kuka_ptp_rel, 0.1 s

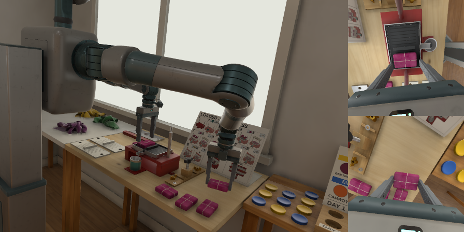R joints 92 80 -122 107 -99 61 11, 448 -544 65, 0 0 -100, 31 -95 0, 84. L joints 77 6 -94 106 76 -89 14, 462 -87 133, 0 0 -100, -100 -6 0, 93. Torso joints 855. Base. Camera -417 -927 542, 78 59 -22, 62 -77 11

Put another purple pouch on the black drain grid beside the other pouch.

R: PTP_REL {A1 0.74, A2 -1.42, A3 0.89, A4 1.47, A5 0.30, A6 1.45, A7 -1.31}
R: GRIP(80.7)
L: PTP_REL {A1 -0.20, A2 2.96, A3 0.49, A4 3.13, A5 -0.19, A6 -0.55, A7 6.94}
L: GRIP(53.2)
